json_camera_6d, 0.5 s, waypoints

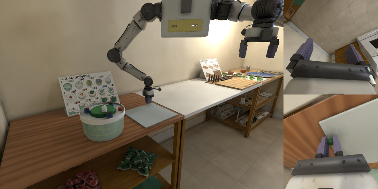R 55 57 1268, 1 95 32, 45 28 -85, 17. L 478 -166 632, 1 95 32, 98 4 -17, 94. Base. Camera 498, -1 -95 -32
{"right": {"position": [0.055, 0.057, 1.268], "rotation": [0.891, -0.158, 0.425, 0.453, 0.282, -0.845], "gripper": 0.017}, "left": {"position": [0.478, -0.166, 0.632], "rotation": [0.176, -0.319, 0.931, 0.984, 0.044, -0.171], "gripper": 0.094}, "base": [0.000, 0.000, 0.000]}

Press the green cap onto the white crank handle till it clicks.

{"right": {"position": [-0.033, 0.018, 1.098], "rotation": [0.891, -0.157, 0.425, 0.453, 0.281, -0.846], "gripper": 0.000}, "left": {"position": [0.477, -0.166, 0.632], "rotation": [0.176, -0.319, 0.931, 0.984, 0.044, -0.171], "gripper": 0.094}, "base": [0.000, 0.000, 0.000]}
